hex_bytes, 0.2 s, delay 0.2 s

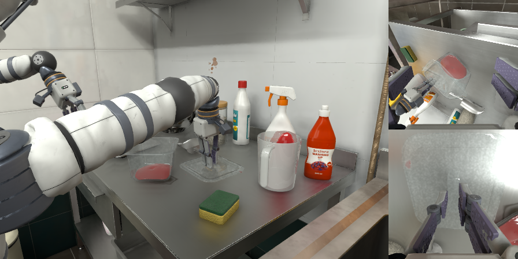R 48 322 790, 6 99 10, -81 11 -58, 17. L -335 205 783, 52 82 -23, -50 51 70, 120. Camera 373, 0 27 96, 100 2 0

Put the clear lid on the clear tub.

7A47FD61A8407FF86EE64800800800800800800000
